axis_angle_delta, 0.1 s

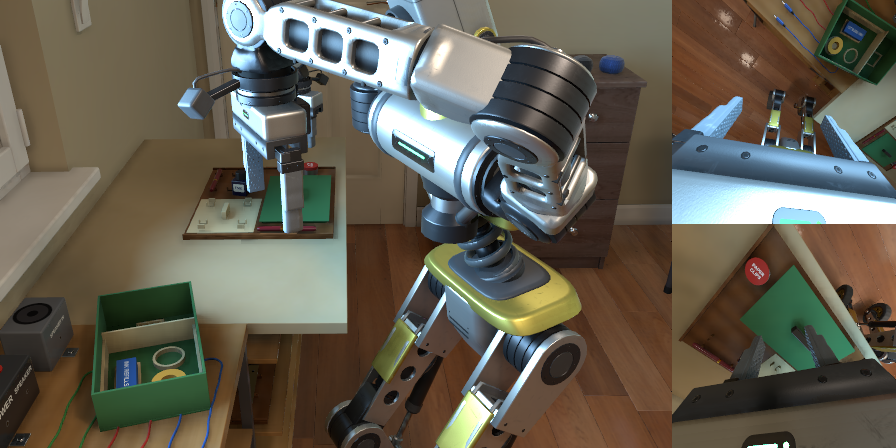R 39 -627 134, 0 0 -100, -58 82 0, 57. L 382 132 369, 0 0 -100, 0 -100 0, 110. Base. Camera 612 793 698, -38 -80 -46, -90 43 -2

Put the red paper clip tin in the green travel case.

right position: -3.2 -4.1 -1.6; rotation: -0.91 0.41 -0.04 0.5
left position: 0.0 0.0 -0.1
base: 0.0 0.0 0.0
